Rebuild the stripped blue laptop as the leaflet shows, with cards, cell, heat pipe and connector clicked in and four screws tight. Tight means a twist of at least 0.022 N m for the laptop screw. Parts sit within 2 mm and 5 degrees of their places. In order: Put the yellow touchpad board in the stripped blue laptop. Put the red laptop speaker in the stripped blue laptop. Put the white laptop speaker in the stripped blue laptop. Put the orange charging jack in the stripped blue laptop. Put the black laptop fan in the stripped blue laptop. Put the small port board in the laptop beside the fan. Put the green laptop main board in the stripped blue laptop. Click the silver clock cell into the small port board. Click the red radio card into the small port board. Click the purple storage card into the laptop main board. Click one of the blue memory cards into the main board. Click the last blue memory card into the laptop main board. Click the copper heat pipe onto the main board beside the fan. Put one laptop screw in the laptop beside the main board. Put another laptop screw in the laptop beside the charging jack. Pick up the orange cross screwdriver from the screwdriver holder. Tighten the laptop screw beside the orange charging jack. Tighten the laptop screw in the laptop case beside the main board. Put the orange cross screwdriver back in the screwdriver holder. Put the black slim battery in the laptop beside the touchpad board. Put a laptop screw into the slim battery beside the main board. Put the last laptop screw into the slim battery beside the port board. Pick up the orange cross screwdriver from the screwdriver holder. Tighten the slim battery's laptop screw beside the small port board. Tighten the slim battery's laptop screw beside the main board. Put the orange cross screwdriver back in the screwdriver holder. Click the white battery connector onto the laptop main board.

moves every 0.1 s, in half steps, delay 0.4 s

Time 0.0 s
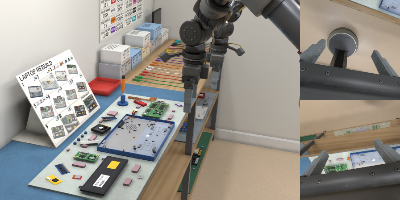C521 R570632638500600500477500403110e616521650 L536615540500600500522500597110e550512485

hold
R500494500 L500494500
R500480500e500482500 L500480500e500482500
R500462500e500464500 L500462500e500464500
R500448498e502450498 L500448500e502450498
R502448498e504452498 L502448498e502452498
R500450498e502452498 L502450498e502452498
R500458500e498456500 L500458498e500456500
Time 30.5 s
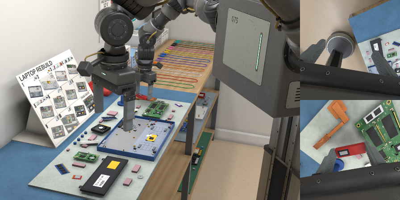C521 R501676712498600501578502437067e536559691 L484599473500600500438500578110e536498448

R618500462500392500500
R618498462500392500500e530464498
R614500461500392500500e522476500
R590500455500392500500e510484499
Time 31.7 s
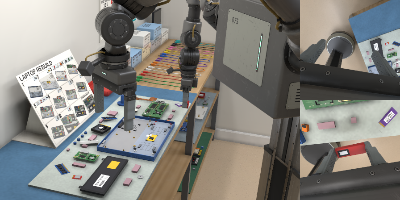C521 R546674684499600499509501600067e552542693 L484599473500600500438500578110e536498448

R435502414502396500500
R444512429502414500500
R456520444502434500500
R475524468500460500500
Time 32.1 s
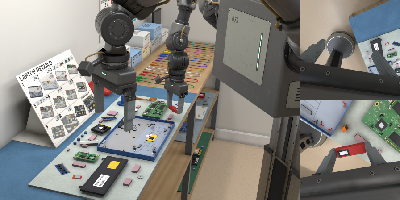C521 R533674666500600499438501579067e545546692 L484599473500600500438500578110e536498448

R489520485500480500500
R496512496
R500504498500498502500
hold
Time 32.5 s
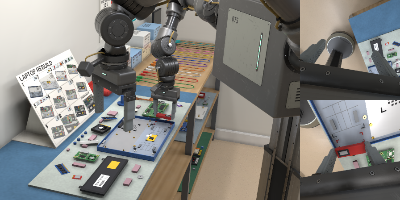C521 R523677653500600500406500534067e536556691 L484599472500600500438500578110e536498448

R502498500500500500500
hold
hold
hold
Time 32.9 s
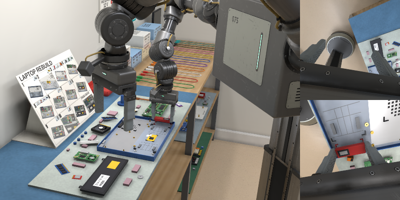C521 R522679652499600500404499528067e533560690 L484599473500600500438500578110e536498448

R500504498
R500508498
R500512498
R500514500
R500512500
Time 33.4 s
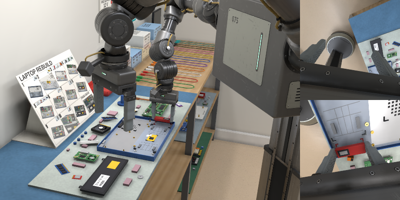C521 R522679652500600500404500529067e533559690 L484599473500600500438500578110e536498448

R500510500500498500500
R500508498
hold
hold
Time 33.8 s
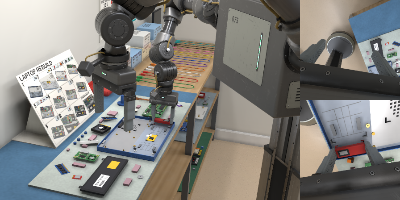C521 R522681652500600500404500529067e532561689 L484599473500600500438500578110e536498448

R500502498
hold
hold
hold
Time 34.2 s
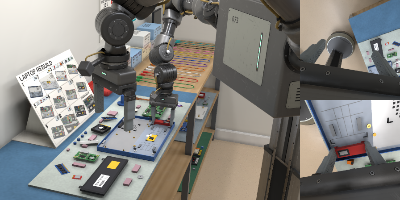C521 R522683652500600500404500528067e531562689 L484599473500600500438500578110e536498448

R500500498500500500514
R500500498500500500505
hold
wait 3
R500494500
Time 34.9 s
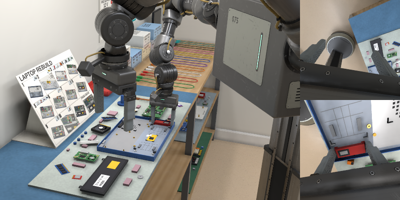C521 R522683652499600501404499528072e531562689 L484599473500600500438500578110e536498448

R500488500
R500478500
R498470498500502500500
R491464493498510498500
R479464486496524498500
R456478472492548497500
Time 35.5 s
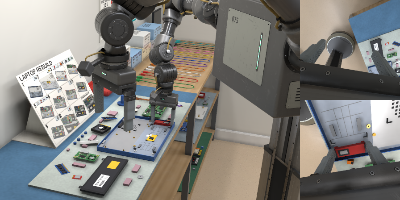C521 R522682652499600500404499528072e532562689 L484599473500600500438500578110e536498448

R433492456488572495500
R412500443487592491500
R401500436487604487500
R397500433487608483500
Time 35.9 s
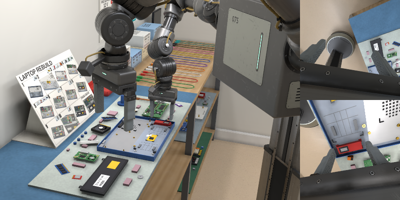C521 R520675650500600499406500535072e534558690 L484599473500600500438500578110e536498448

R397500433488610481500
R397500433488610477500e435538461
R399498434488608475500
R397496433488606471500
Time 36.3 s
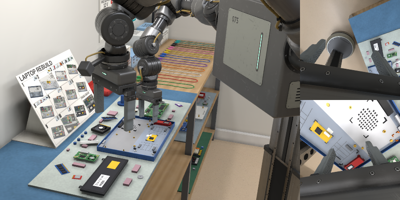C521 R504674640502599490441510581072e527564687 L484599473500600500438500578110e536498448

R401500434491606467500
R397498433491606465500
R401500436491602463500
R411506440493592463500
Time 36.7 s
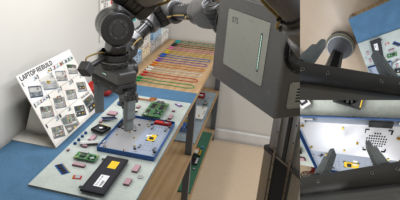C521 R483674627505597478515521597072e514572680 L484599473500600500438500578110e536498448

R426512450495576467500
R449516466496552478500
R471516482499530488500
R489512493500512496500
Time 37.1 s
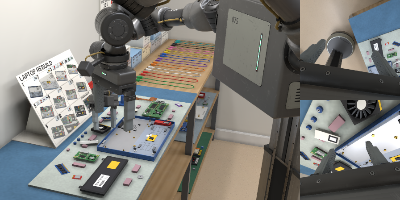C521 R463674614508594466579515559072e502580668 L484599473500600500438500578110e536498448

hold
R500500502500500500500
hold
hold
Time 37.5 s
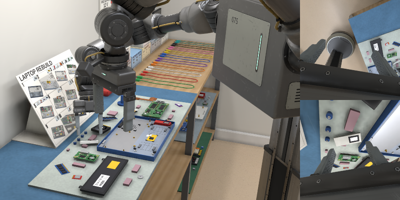C521 R451677606510591459597500523072e495586658 L484599472500600500438500578110e536498448

hold
R500504502
R500510504
R500518504500498498500
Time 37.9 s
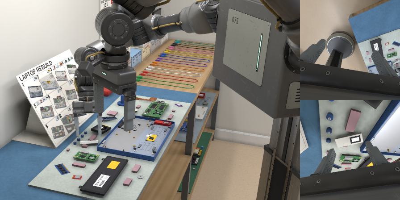C521 R451678606510591459598499521072e494587658 L484599473500600500438500578110e536498448

R500522504
R500522500
R502520496
R504514494
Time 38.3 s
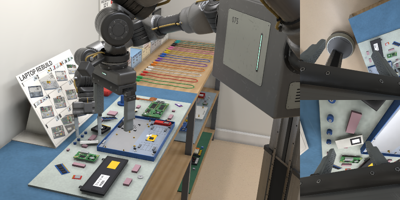C521 R451679607510591459598499522072e494587657 L484599473500600500438500578110e536498448

R502510496
hold
hold
hold
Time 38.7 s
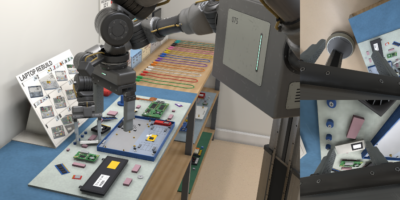C521 R451683606511591459597498523072e493589655 L484599473500600500438500578110e536498448

R500500500500500500460
R500498500500500500460
R500498500500500500460
R500500500500500500490
R500500500500500500490
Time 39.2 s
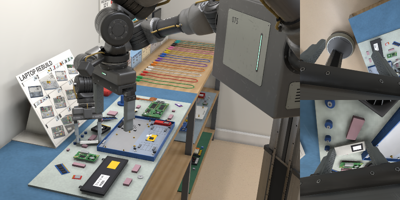C521 R451684606511591459597499522072e493590655 L484599473500600500438500578110e536498448

R502500500500500500490
hold
hold
hold
hold
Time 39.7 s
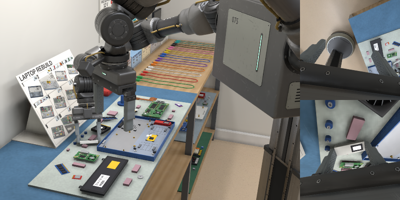C521 R451684606511591459597498522067e493590655 L484599473500600500438500578110e536498448

hold
R500484500
R504466498502500500500
R523450492506506498500
R548448482510512497500
R579464470516522497500e527478540
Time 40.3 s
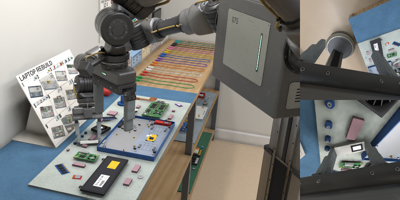C521 R451684606511591459597498522067e493590655 L484599473500600500438500578110e536498448

R602486460522528496500
R620500454528534496500
R624502452530534498500
R627502450530534500500
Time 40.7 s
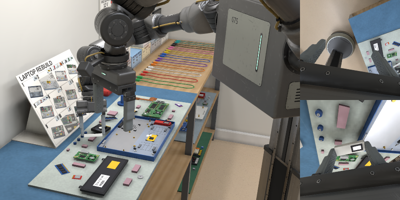C521 R457675604509593464599497517067e496586660 L484599473500600500438500578110e536498448

R622504452530534500500e453526434
R608512459528530502500e437520411
R585518467524522504500e436516400
R554522478514514501500e458512424
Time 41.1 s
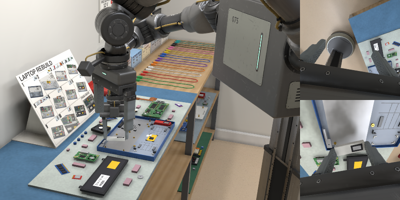C521 R481674595503598481600495493067e499586663 L484599473500600500438500578110e536498448

R527520490508508501500e476506456
R510514499
hold
hold
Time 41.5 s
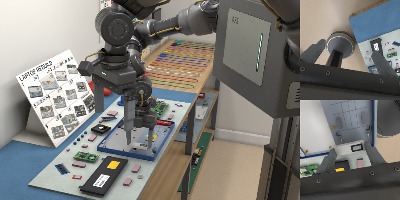C521 R500677587499600497597500474067e489591648 L484599472500600500438500578110e536498448

hold
hold
R500502502
R502506502e496494500
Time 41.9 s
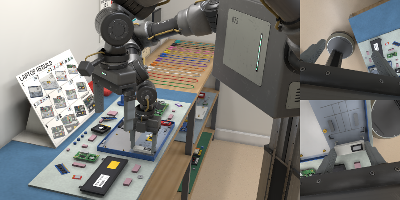C521 R502679587499600500596501472067e486592642 L484599473500600500438500578110e536498448

R502510504e496492498
R502512502e496494498
R500512502e500498500
R500510500
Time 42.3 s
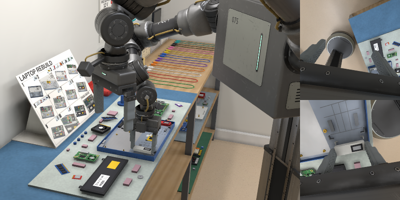C521 R502680587499600500596501472067e486592642 L484599472500600500438500578110e536498448

R500508500
hold
hold
hold
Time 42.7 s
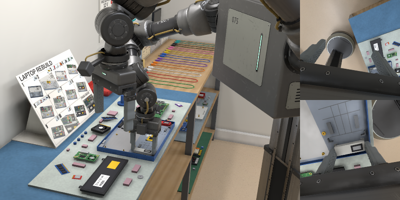C521 R503682587499600500596501472067e485591642 L484599472500600500438500578110e536498448

R500500500500502500514
R500500500500502500505
hold
hold
hold
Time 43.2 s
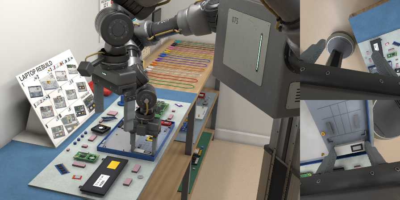C521 R503683587499600500596501472067e486592642 L484599472500600500438500578110e536498448

hold
R502496500
R502490500
R502478500e488478495
R502468502500498500500e483464493
R503462510500494500500e486460501
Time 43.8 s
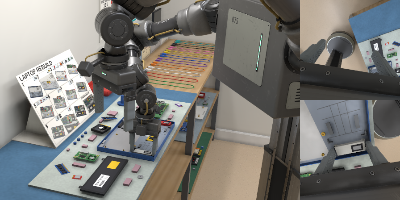C521 R503683587499600500596501471072e486592642 L484599473500600500438500578110e536498448

R508466523500488498460e495460516
R516478549502478498460
R524490576500466500460
R534498603500454500460
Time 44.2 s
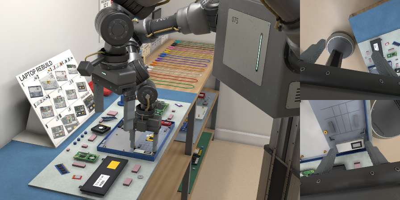C521 R503678588499600499596501472072e484588641 L484599473500600500438500578110e536498448

R537500617500448500465
R540500622500444500500
R540500622500444500500
R540498622500444500500
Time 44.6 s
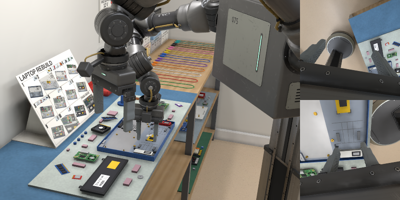C521 R506674599499600500599501489042e486582649 L484599472500600500438500578110e536498448

R538498622502444500500
R538498622502442500500
R538500622500442500500
R538502618500446500500
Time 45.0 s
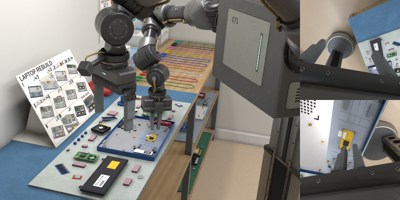C521 R514674623500600500596500527014e508575675 L484599473500600500438500578110e536498448

R535506605500450500500e580448527
R526516580500460500500
R518526556500472500500
R510528531500486500500
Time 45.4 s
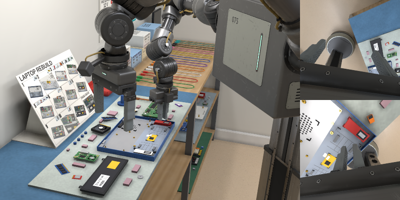C521 R522674647500600500579500561014e532562689 L484599473500600500438500578110e536498448

R503522512
R500512500
hold
R500500498500500500500
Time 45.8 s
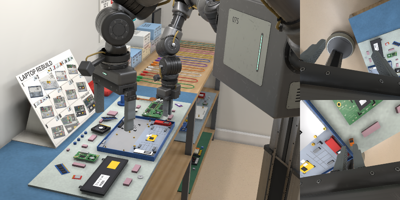C521 R527678662500600500562500578014e542555692 L484599473500600500438500578110e536498448

hold
hold
hold
R496502504
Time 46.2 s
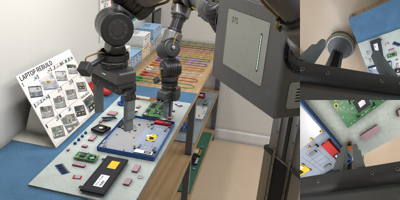C521 R527680663500600500561500579014e541556692 L484599473500600500438500578110e536498448

R491508507500502500500
R489516507
R494520505500502500500
R496518502
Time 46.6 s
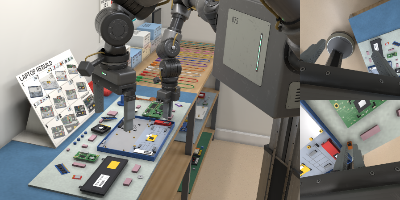C521 R527680663500600500561500579014e541556692 L484599473500600500438500578110e536498448

R500514502
hold
hold
R500500500
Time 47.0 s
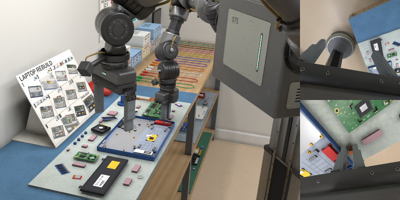C521 R525684664500600500562500578014e539558691 L484599473500600500438500578110e536498448

hold
hold
R500500500500500500486
hold
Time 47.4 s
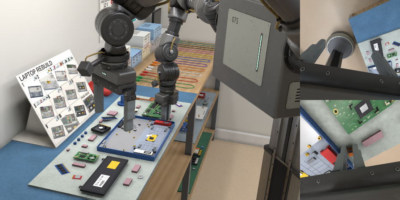C521 R525685664500600500562500578014e537559691 L484599473500600500438500578110e536498448

hold
hold
hold
hold
R502500502
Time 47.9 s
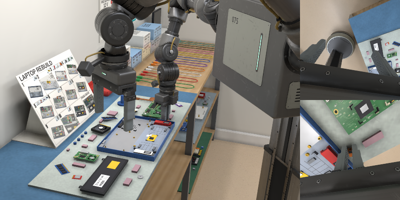C521 R525685664500600500562500578011e537559691 L484599473500600500438500578110e536498448

R503498506
R503498510
R503500510500500500514
R502500506500500500506
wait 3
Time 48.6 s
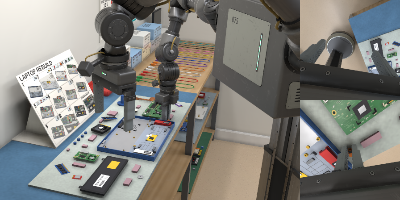C521 R526685665500600500562500578011e538559691 L484599473500600500438500578110e536498448

R502500496
R504500496
R508500495
R509500493
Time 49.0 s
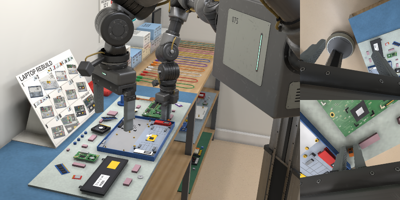C521 R526685666500600500562500578017e538558691 L484599473500600500438500578110e536498448

R509500493
R506500495
hold
hold
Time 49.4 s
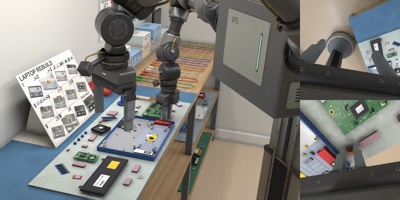C521 R527685665500600500562500578017e538559691 L484599473500600500438500578110e536498448

hold
R502500498
R504500498502500500483
hold
R502500500500500500500
hold
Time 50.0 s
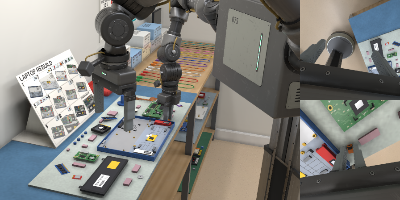C521 R528685664500600500562500578017e538559691 L484599473500600500438500578110e536498448

hold
hold
R498484500
R496466500500504500500
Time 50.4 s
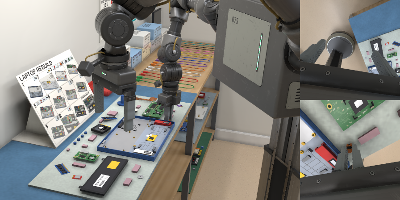C521 R528685664500600500562499578011e538559691 L484599473500600500438500578110e536498448

R480448500500518500500
R458444501500538500500
R422462502500566500500
R394484501500588500500
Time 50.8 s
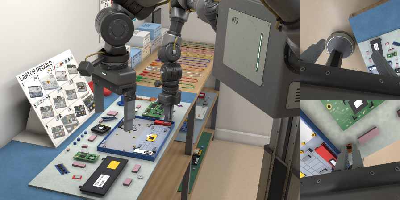C521 R528684664500600500562500578011e538558691 L484599473500600500438500578110e536498448

R373498502500604500500
R371502503500608498500
R387510503500596498500
R412518501502576500500
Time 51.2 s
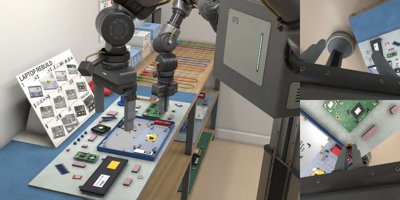C521 R520675665500600500580500560011e543554692 L485599472500600500438500578110e536498448

R444522499502550502500
R472520500502526502500
R492514501
R500506500500502500500
